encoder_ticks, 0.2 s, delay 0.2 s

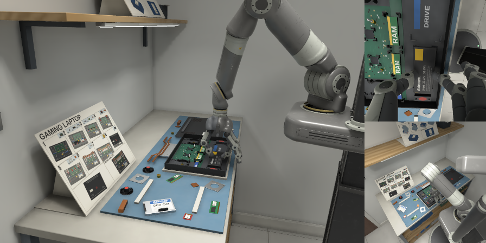R joints -47 43 -41 133 59 34 107, 431 55 60, 0 0 -100, -97 -24 0, 30, tips 0 -28 176, 30 95 177, 0 26 179, -30 95 176. Torso joints 873. Base. Camera 40 1160 593, 43 -84 -32, -89 -46 2
1513,2536,1576,3564,2718,2431,3264,30,0,-28,176,30,95,177,0,26,179,-30,95,176,873,0,0,2048

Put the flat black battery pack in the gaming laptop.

1524,2545,1590,3560,2738,2423,3250,16,0,18,151,30,95,177,0,-36,134,-30,94,176,873,0,0,2048
